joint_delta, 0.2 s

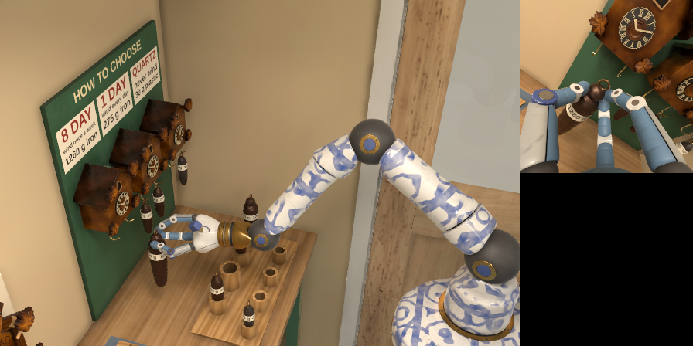R joints 20 54 30 98 -7 -48 62, 793 46 239, 98 13 -12, 15 -98 14, 14, tips 0 -35 146, 4 0 146, -6 -1 147. Torso joints 578. Base. Camera 257 977 1161, 24 -78 -58, -95 -30 0

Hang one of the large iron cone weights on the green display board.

R464543503414499539495516t500522492i472486476m531487475 B500500500
